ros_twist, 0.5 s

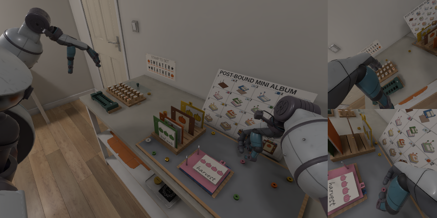R 786 -246 837, -44 -7 -90, 64 68 -37, 14, tips 24 34 133, 26 83 135, 9 54 93. L 490 527 1083, 0 0 -100, -100 0 0, 119, tips 21 14 152, 30 -130 154, 6 -130 154. Base. Camera 279 -374 1353, 53 65 -55, 76 -65 -3

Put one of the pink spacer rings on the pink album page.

right_twist: {linear: {x: 0.013, y: -0.008, z: -0.017}, angular: {x: 0.21, y: -0.39, z: 0.55}}
right_gripper: {position: 0.014}
right_thumb: {thumb_x: 0.000, thumb_y: 0.000, thumb_z: 0.000}
right_index: {index_x: 0.000, index_y: 0.000, index_z: 0.000}
right_middle: {middle_x: 0.000, middle_y: 0.000, middle_z: 0.000}
left_twist: {linear: {x: 0.000, y: 0.000, z: 0.000}, angular: {x: 0.00, y: 0.00, z: 0.00}}
left_gripper: {position: 0.119}
left_thumb: {thumb_x: 0.000, thumb_y: 0.000, thumb_z: 0.000}
left_index: {index_x: 0.000, index_y: 0.000, index_z: 0.000}
left_middle: {middle_x: 0.000, middle_y: 0.000, middle_z: 0.000}
cmd_vel: {linear: {x: 0.000, y: 0.000}, angular: {z: 0.000}}
